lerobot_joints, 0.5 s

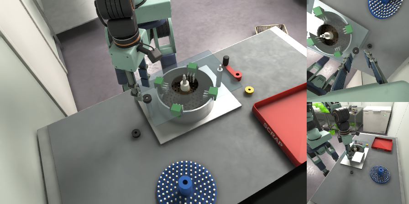R joints -14 30 -18 92 10 59 112, 550 12 1037, 0 0 -100, 88 -48 0, 44. Torso joints 393. Base. Camera 1020 76 1578, -60 -5 -80, 11 98 -14
{"j1.pos": -14.2, "j2.pos": 29.6, "j3.pos": -17.7, "j4.pos": 92.4, "j5.pos": 10.3, "j6.pos": 59.4, "j7.pos": 111.9, "grip.pos": 32, "t1.pos": 393.3, "forward.pos": 0.0, "left.pos": 0.0, "turn_left.pos": 0.0}

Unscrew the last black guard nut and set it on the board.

{"j1.pos": -17.9, "j2.pos": 32.2, "j3.pos": -21.3, "j4.pos": 96.1, "j5.pos": 13.9, "j6.pos": 54.5, "j7.pos": 130.4, "grip.pos": 32, "t1.pos": 393.3, "forward.pos": 0.0, "left.pos": -0.1, "turn_left.pos": 0.0}
